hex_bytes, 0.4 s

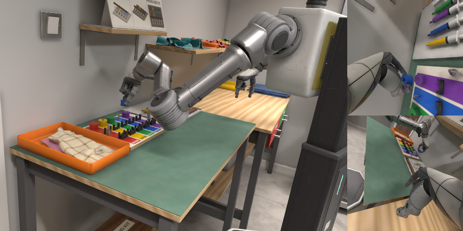R 402 304 1482, 0 100 0, -92 0 -40, 47, tips 12 8 134, 16 94 136, 7 47 81, -11 43 71. L -180 346 1263, -35 93 -13, 36 1 -93, 17, tips 15 -28 134, 17 -74 135, 7 -49 68, -11 -46 60. Base. Camera 434, 3 29 96, 99 -11 0

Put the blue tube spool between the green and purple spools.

8008008008008008008CF80080080080080080080080080080080080071D96A905800800800FA5800800800800800800800800800800800800800800800
